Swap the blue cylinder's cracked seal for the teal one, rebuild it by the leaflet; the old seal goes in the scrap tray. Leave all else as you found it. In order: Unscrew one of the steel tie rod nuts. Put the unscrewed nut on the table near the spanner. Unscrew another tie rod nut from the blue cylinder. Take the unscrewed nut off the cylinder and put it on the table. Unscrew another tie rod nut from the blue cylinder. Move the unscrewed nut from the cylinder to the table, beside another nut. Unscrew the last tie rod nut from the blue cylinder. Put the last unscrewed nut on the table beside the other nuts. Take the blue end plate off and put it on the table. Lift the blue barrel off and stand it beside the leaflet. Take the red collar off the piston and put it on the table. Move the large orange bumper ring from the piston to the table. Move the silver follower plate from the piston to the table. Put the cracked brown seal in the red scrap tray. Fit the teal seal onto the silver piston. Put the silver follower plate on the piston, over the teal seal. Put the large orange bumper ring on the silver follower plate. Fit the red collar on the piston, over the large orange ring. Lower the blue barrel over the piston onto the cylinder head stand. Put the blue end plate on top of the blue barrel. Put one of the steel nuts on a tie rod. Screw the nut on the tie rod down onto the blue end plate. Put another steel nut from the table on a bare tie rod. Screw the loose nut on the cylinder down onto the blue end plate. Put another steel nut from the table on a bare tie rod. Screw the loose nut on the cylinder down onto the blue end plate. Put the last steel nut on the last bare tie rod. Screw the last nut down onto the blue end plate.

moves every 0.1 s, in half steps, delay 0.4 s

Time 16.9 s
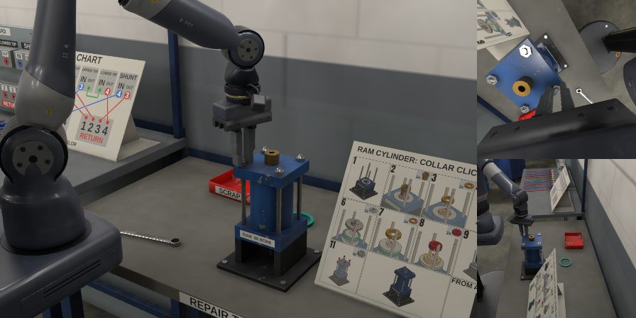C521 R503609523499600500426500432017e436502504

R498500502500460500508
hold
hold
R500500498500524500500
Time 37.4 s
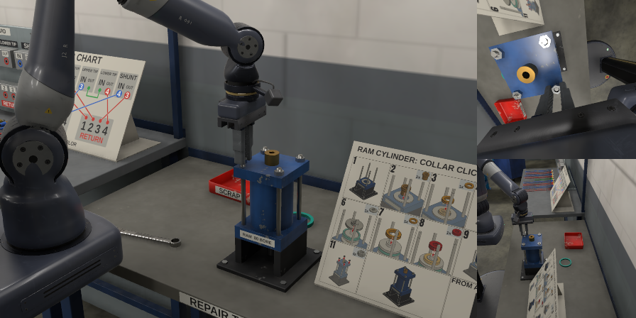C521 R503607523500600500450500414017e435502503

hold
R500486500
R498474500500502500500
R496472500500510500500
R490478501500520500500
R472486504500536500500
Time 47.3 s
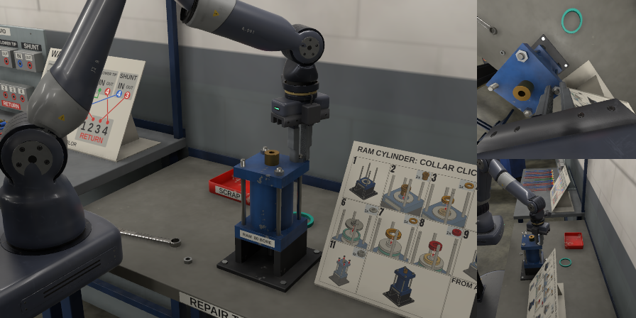C521 R531609529500600499580500560016e458513509

R504498506500394498500
R504498506502394498500
R504498506502396498500
R505498508502396498500
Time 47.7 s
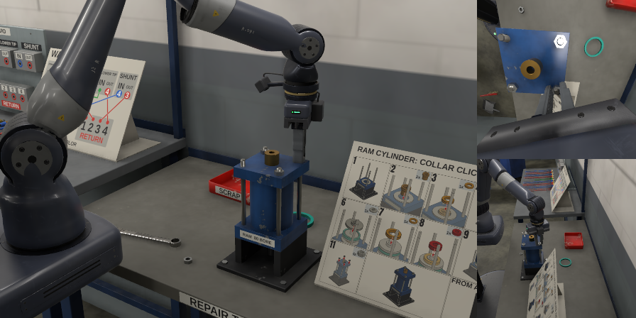C521 R531609528500600500515500599016e458513509

R505498508502394500500
R503498510502394500500
R503498510502394500500
R501498510504394500500
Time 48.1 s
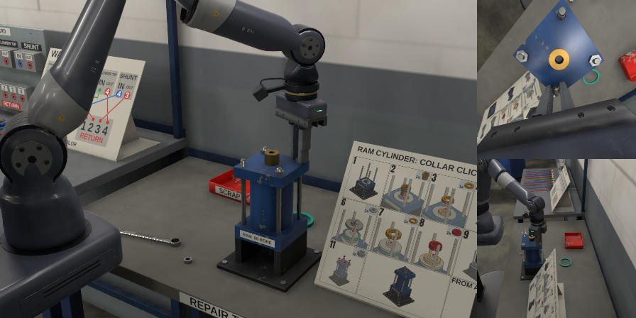C521 R531609528500600499441500581016e458513509

R501498510504394500500
R501498510504396500500
R499498510502394500500
R499498510502394500500
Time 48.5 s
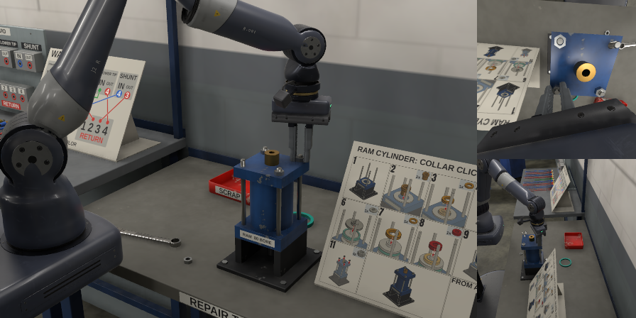C521 R532609527499600498401500515016e458513509

R497498510502396500500
R497498508502396500500
R497498508502394502500
R495498508502402502510
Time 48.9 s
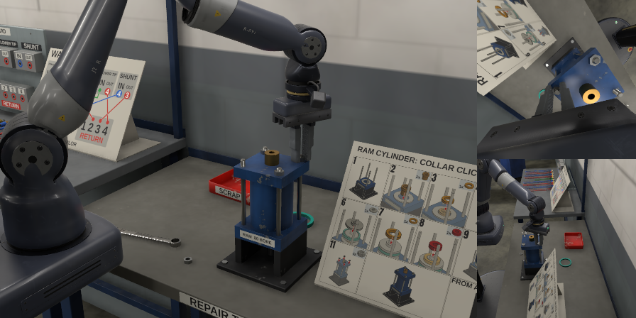C521 R532609528500600499420499440016e458513509

R494498506502438502508
hold
R498498500502496500500
R500500500502508500500
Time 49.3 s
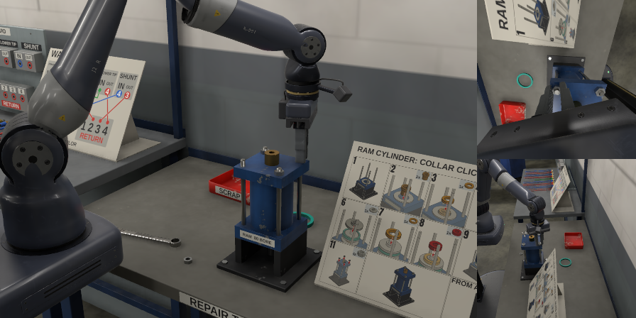C521 R532609528500600499485499401016e458513509

R500500500500544500500
R498498500500584500500
R498498500500604500500
R498498500500608500500
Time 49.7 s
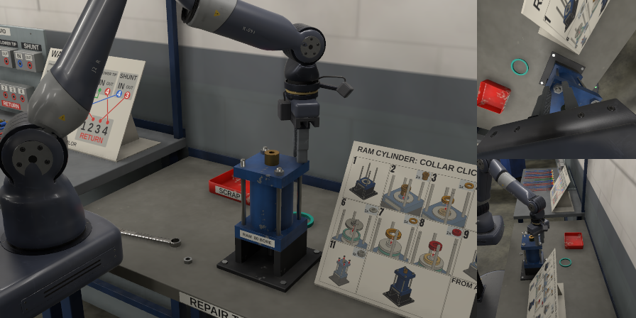C521 R532609529500600500513500401024e458513509

R498500500500608500500
R498500500500606500500
R500498500500606500500
R500498500500606500500
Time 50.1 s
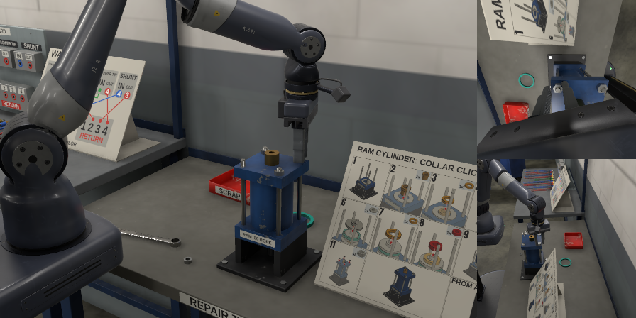C521 R532609529500600500451500413025e458513509

R498500500500606500500
R498500498500608500500
R498498498500606500500
R500498498500608500500
